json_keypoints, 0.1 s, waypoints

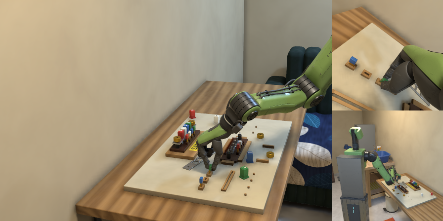R 453 -413 874, 0 0 -100, 57 -82 0, 0, tips 15 33 125, 17 52 126, 6 43 73, -10 40 65. Base. Camera 1192 526 1491, -50 -80 -34, -84 55 -5
{"arm": {"points": [453.7, -413.1, 993.5, 447.7, -404.6, 873.5, 459.2, -421.0, 873.5], "thumb": [15.1, 33.1, 125.0], "index": [16.7, 52.2, 125.7], "middle": [5.9, 43.3, 72.6], "ring": [-9.8, 40.3, 64.9]}, "base": [0.0, 0.0, 0.000]}

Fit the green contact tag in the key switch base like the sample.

{"arm": {"points": [453.2, -413.1, 994.1, 447.6, -404.4, 874.1, 459.0, -420.8, 874.1], "thumb": [15.4, 39.2, 123.6], "index": [16.4, 50.8, 123.9], "middle": [5.9, 43.3, 69.6], "ring": [-9.8, 40.3, 61.9]}}
